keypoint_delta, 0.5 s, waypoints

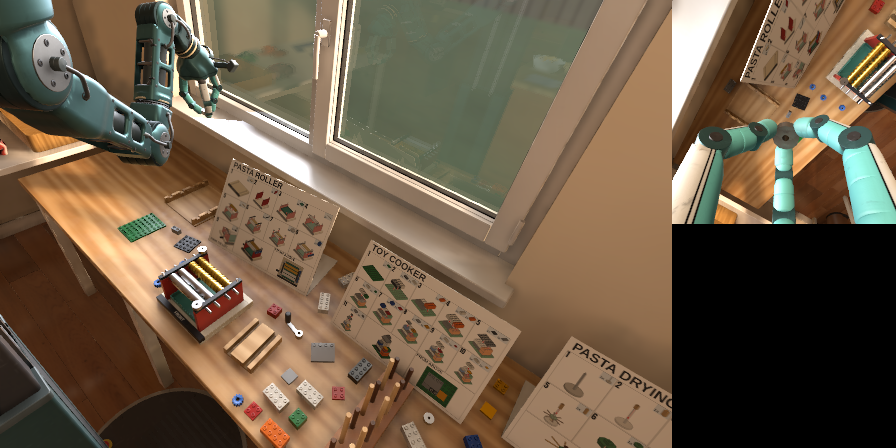R -306 430 944, 6 99 8, -55 10 -83, 19, tips 0 -16 152, 17 10 152, -15 9 152. Base. Camera 918, 6 64 76, 99 -10 0

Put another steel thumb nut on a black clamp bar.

R499500501491501487508498511t501509496i486490492m512498495 B374514368
